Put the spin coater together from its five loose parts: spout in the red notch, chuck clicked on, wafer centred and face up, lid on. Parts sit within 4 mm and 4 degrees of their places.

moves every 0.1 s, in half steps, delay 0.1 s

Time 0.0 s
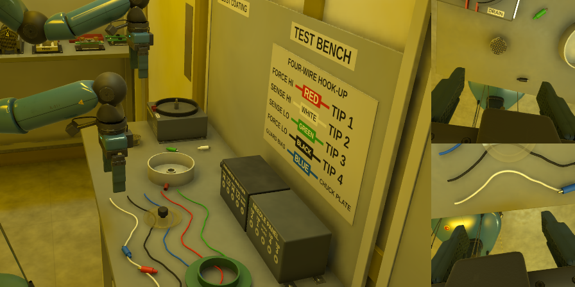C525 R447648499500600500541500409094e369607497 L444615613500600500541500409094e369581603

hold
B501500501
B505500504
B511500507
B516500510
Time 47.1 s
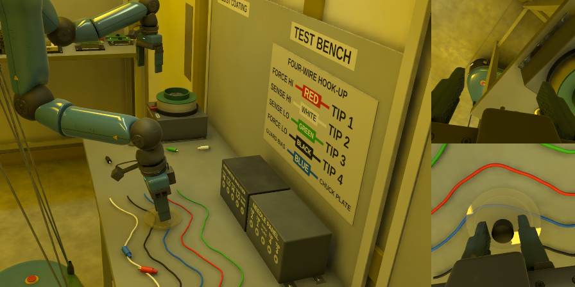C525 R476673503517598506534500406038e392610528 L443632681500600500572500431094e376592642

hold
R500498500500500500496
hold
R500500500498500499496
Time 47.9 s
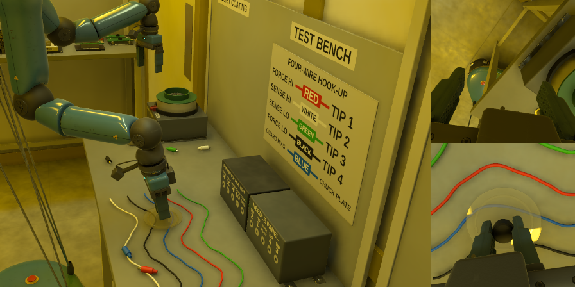C525 R476673503517598506534500406025e392610528 L443632681500600500572500431094e376592642

hold
R500500500
hold
hold
R500476500
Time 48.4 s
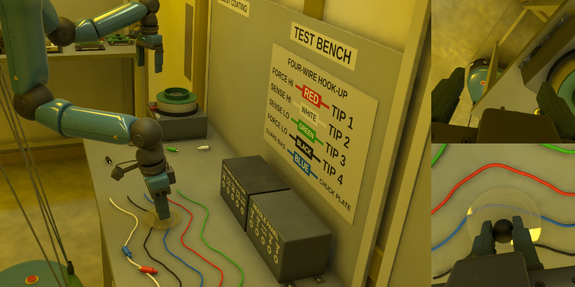C525 R476673503517598506534500406025e392610528 L443632681500600500572500431094e376592642

R499452502
R497438512
R497434528
R498448557
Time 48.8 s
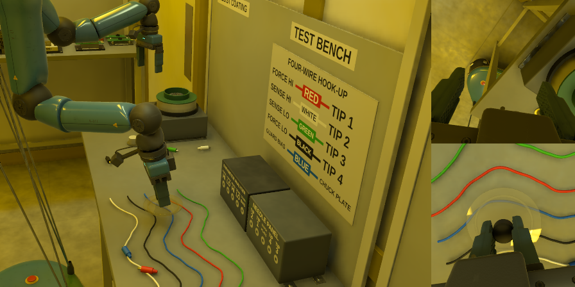C525 R476663505517598506533500406025e391610529 L443632680500600500572500431094e376592642

R496466584
R494474599502500501500
R497474603
R497476603
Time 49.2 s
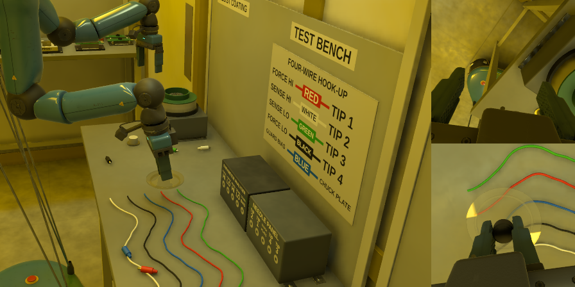C525 R476655524517598505533499406025e388610529 L443632681500600500572500431094e376592642

R495476602
R495476602
R497476603
R496476605
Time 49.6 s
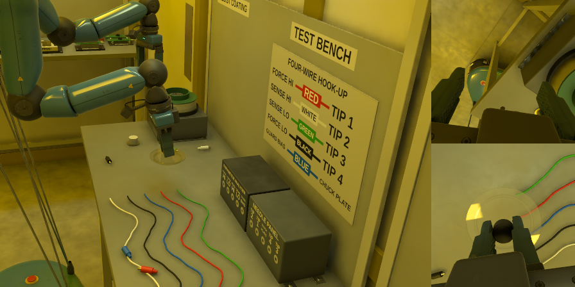C525 R475649547517598505533499406025e388610527 L443632680500600500572500431094e376592642

R496474605
R497476603
R497476603
R497474603
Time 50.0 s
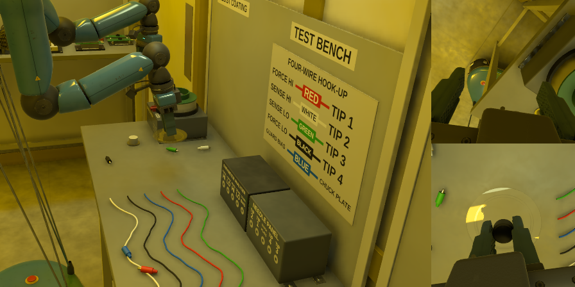C525 R474644569517598505533499406025e396610530 L443632681500600500572500431094e376592642

R497474603
R497476603
R496476605
R496474605
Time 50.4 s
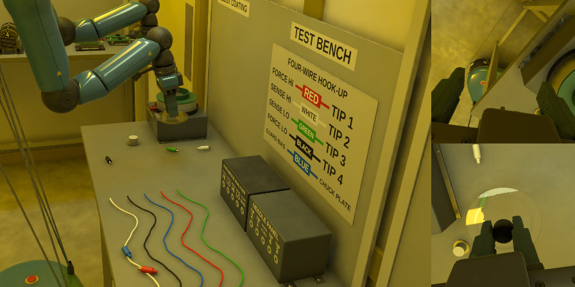C525 R474638592517598506533500406025e406609539 L443632681500600500572500431094e376592642

R497474603
R496478600
R495480602
R496486605
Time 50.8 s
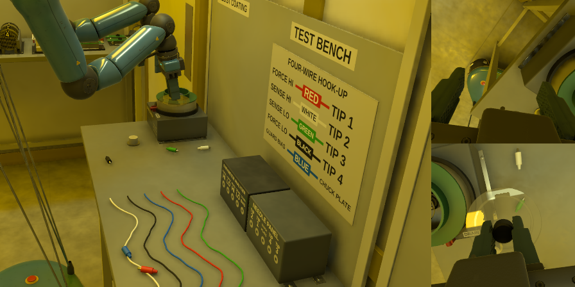C525 R473633615516598505533500406025e414604553 L443632681500600500572500431094e376592642

R495492602
R497498596
R497500587
R497500563
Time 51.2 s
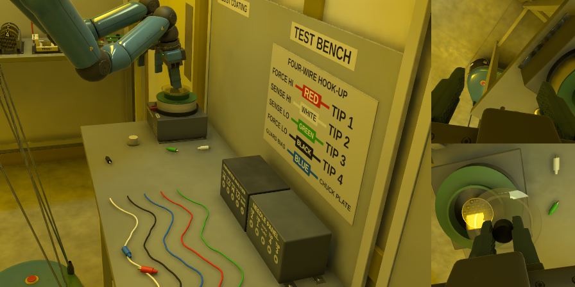C525 R472632638516599505533500406025e420596568 L443632681500600500572500431094e376592642

R497500540
R499500518
hold
R501498498
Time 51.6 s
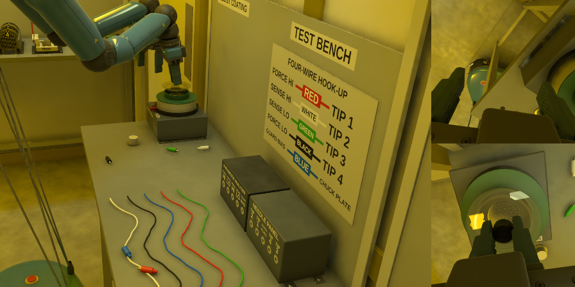C525 R472632646516598506533500406025e421591575 L443632681500600500572500431094e376592642

hold
R500502500500500500490
R500512500
R501520498
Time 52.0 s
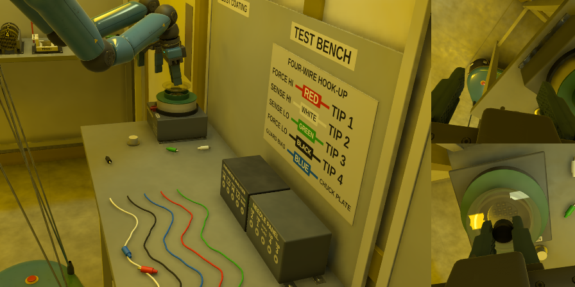C525 R472633646516598506533500406025e421591575 L443632681500600500572500431094e376592642

R501522498
R500518500500500500518
R500510500
hold
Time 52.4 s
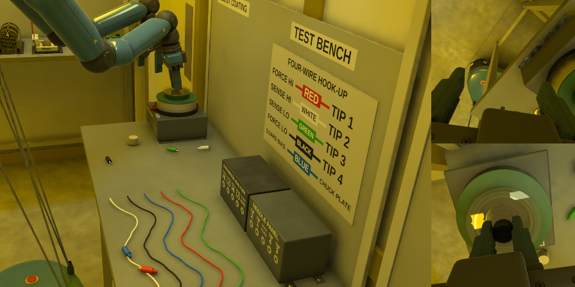C525 R472637646516599506533500406024e421592575 L443632681500600500572500431094e376592642

hold
hold
hold
hold
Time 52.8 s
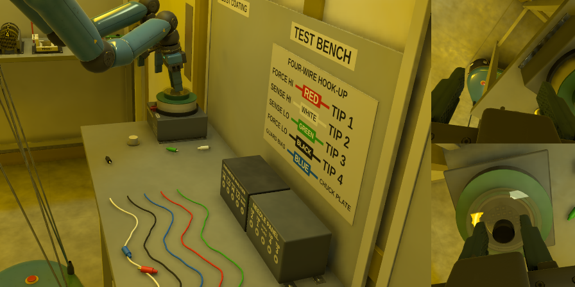C525 R472638646516598506533500406042e421592575 L443632681500600500572500431094e376592642

hold
R498476499
R496454495500500500540
R486452480504500500540
R472462460510500499540
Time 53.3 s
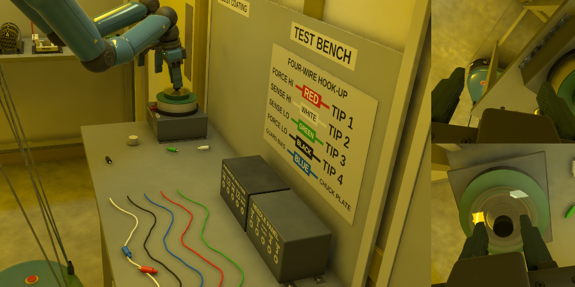C525 R472632645516598506533500406042e421592575 L443632681500600500572500431094e376592642

R458474438514498499540
R447482422517498499540
R444484418517500499536
R448486427516498500500
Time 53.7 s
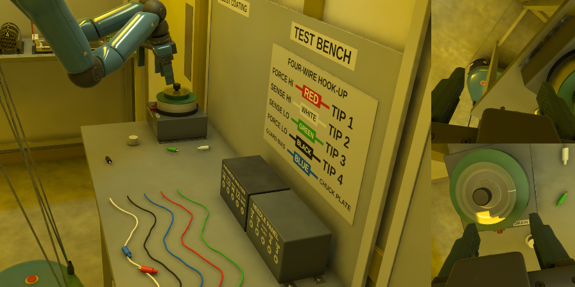C525 R464626633517597517534510407072e414601561 L443632681500600499572500431094e376592642

R462492447512498500500
R476496467507500500500
R489498484
R496500495
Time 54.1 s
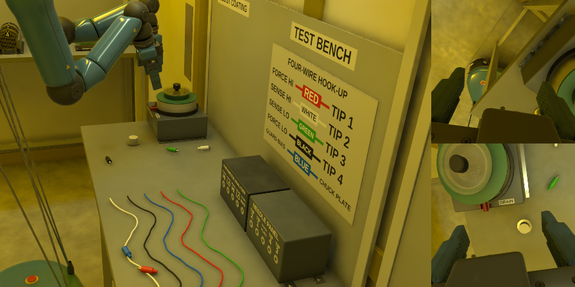C525 R455623621518595526535519408094e406607548 L443631680500600500572500431094e376592642

hold
hold
hold
hold
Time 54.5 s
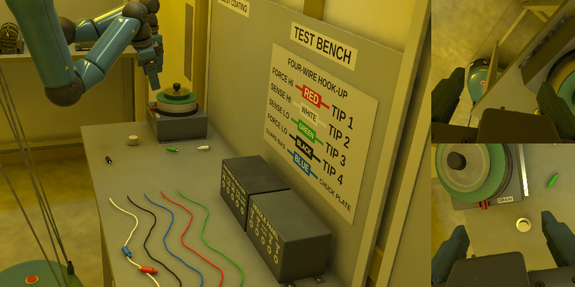C525 R454623620518595526535519408094e405607547 L443632681500600500572500431094e376592642

hold
hold
hold
hold
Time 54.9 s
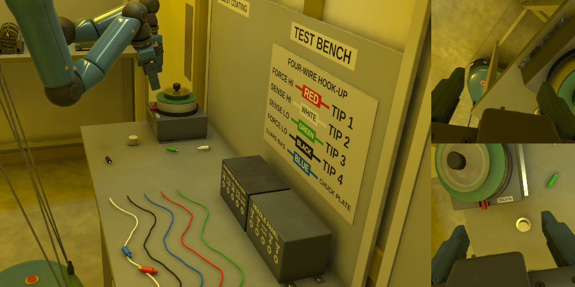C525 R454623620518595526535519408094e405607547 L443632681500600500572500431094e376592642

hold
hold
hold
hold
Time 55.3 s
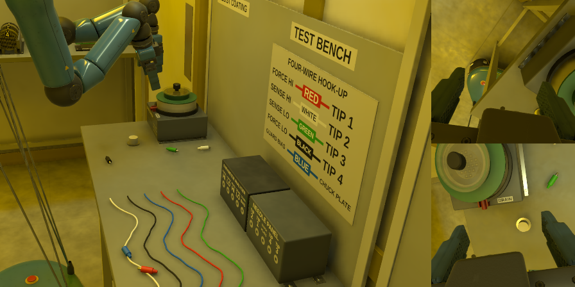C525 R454623620518595526535519408094e405607547 L443632681500600500572500431094e376592642

done
